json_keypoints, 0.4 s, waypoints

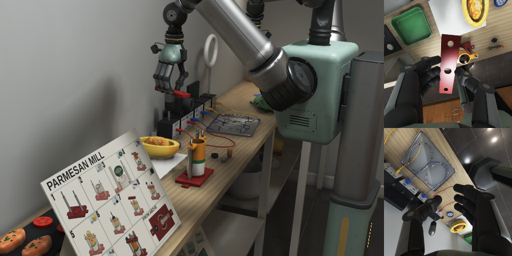R 456 -502 320, 1 1 -100, -90 44 0, 24, tips 0 -22 144, 23 20 146, 0 20 146, -23 19 146. L 478 117 321, 0 1 -100, -29 -96 0, 27, tips 0 22 144, 23 -22 146, 0 -22 146, -23 -22 146. Base. Camera -315 1507 697, 44 -85 -30, -88 -47 5
{"right": {"points": [455.4, -502.7, 439.7, 475.7, -511.4, 319.8, 436.4, -492.2, 319.7], "thumb": [0.0, -21.5, 144.5], "index": [23.0, 19.5, 146.1], "middle": [0.0, 19.9, 146.4], "ring": [-23.0, 19.3, 146.5]}, "left": {"points": [478.7, 116.4, 440.6, 471.7, 94.6, 320.4, 485.2, 139.5, 320.7], "thumb": [0.0, 22.5, 143.6], "index": [23.0, -21.8, 145.9], "middle": [0.0, -22.2, 145.7], "ring": [-23.0, -22.4, 145.7]}, "base": [0.0, 0.0, 0.000]}

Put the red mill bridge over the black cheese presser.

{"right": {"points": [455.5, -499.4, 440.8, 475.7, -508.4, 320.9, 436.4, -489.2, 320.8], "thumb": [0.0, -21.4, 144.4], "index": [23.0, 18.8, 146.1], "middle": [0.0, 19.8, 146.9], "ring": [-23.0, 18.8, 146.5]}, "left": {"points": [478.8, 119.9, 440.5, 474.0, 104.7, 320.5, 483.2, 135.5, 320.6], "thumb": [0.0, 9.7, 139.2], "index": [23.0, -13.7, 143.8], "middle": [0.0, -15.0, 144.1], "ring": [-23.0, -15.1, 143.8]}, "base": [2.9, -18.7, -0.015]}
